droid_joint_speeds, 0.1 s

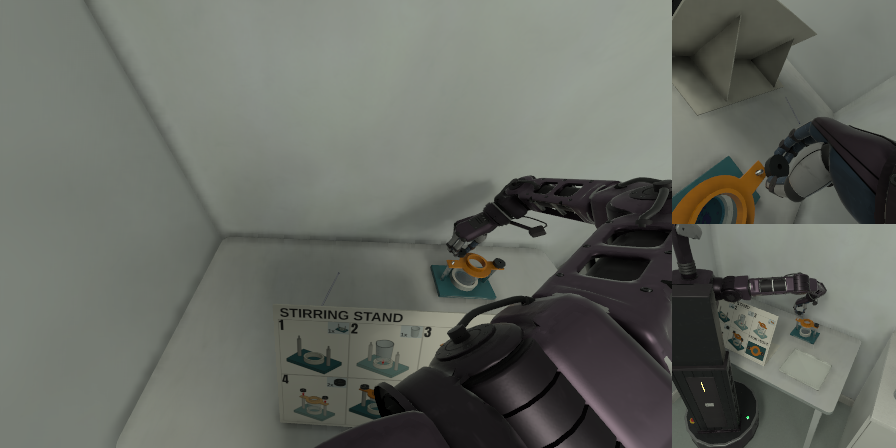R joints 15 98 -55 68 -27 72 59, 273 -530 164, 0 0 -100, 34 94 0, 22, tips 13 21 104, 20 56 105, 5 55 105, -9 36 47, -18 35 42. Torso joints 689. Base. Head -30 46. Camera 119 -44 661, 60 -35 -72, -50 -87 0

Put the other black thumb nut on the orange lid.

[-0.03, -0.06, -0.06, 0.01, 0.03, -0.10, -0.06, 0.91, 0.000, 0.000, 0.000, 0.000, 0.000, 0.000, 0.000, 0.000, 0.000, 0.000, 0.000, 0.000, 0.000, 0.000, 0.000, 0.000, 0.000, 0.000, 0.00, 0.00, 0.00]
